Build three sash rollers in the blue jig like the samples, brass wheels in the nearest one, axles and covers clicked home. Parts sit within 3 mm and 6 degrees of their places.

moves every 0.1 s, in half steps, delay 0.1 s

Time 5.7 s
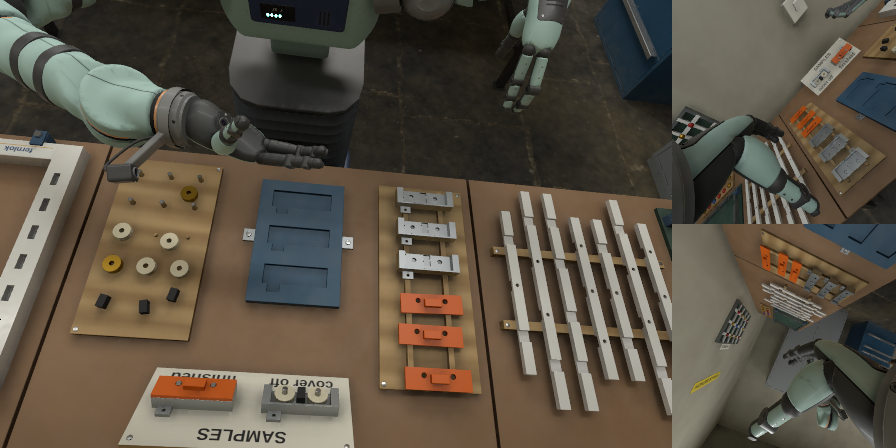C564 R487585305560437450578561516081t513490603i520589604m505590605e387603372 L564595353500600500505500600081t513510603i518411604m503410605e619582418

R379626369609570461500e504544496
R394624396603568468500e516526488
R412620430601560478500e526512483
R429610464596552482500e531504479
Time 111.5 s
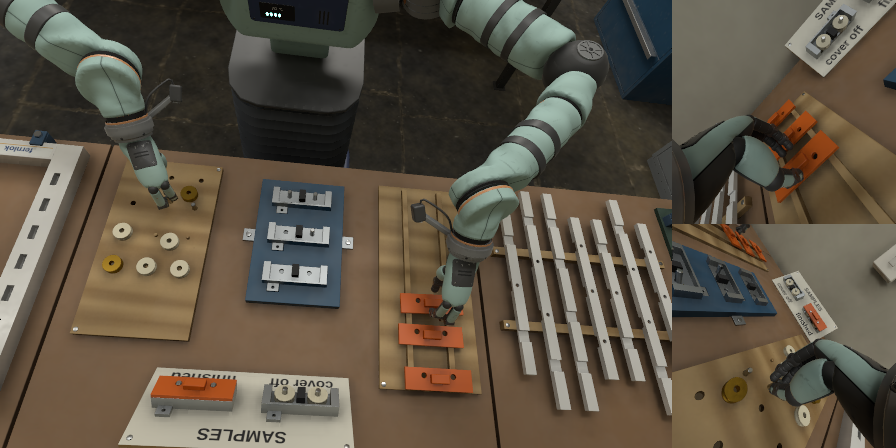C564 R442655333500600499534499406000t513533604i521545605m505546604e375582391 L554659292499600500502500600026t512480604i520442605m505441606e603606373

R604492492e580494426
R606494492498498498500
R606494490496500498500
R604494490496500498500
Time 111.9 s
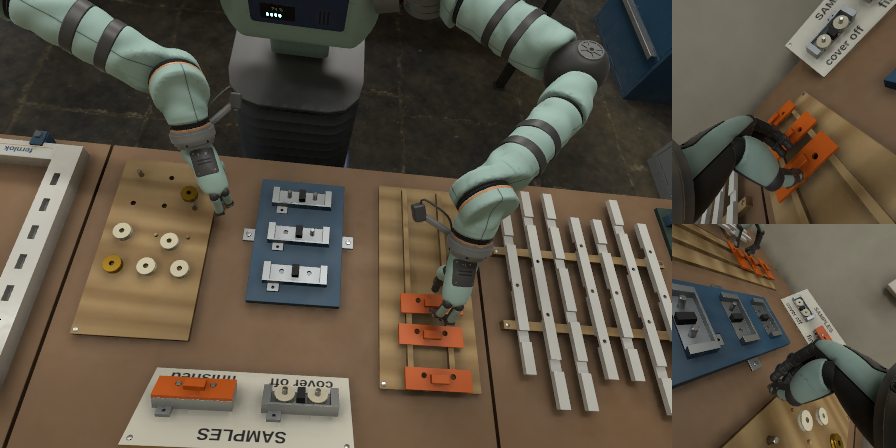C564 R465654331501600498534497406000t513533604i521545605m505546604e392580375 L554659292499600500502500600026t512480604i520442605m505441606e603606373

R598492490
R580494494
R556496497498500498500e556500481
R528496499
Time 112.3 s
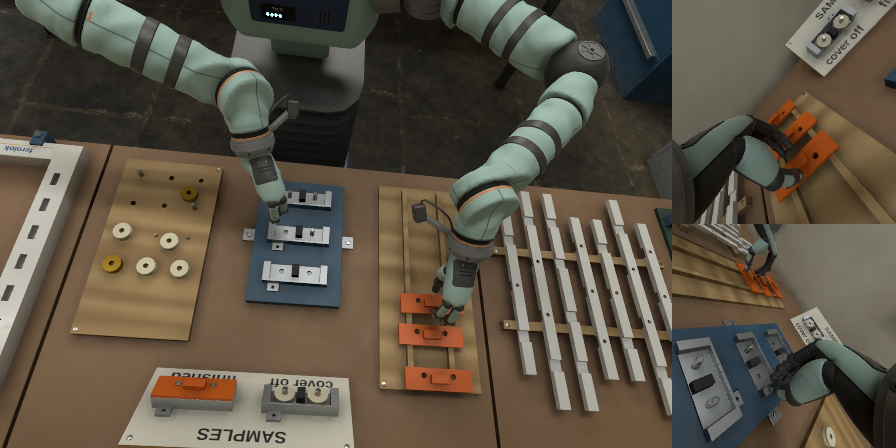C564 R487654328501600496534496406000t513533604i521545605m505546604e411580366 L555659292499600500502500600026t512480604i520442605m505441606e603606373

R506494500
hold
hold
hold
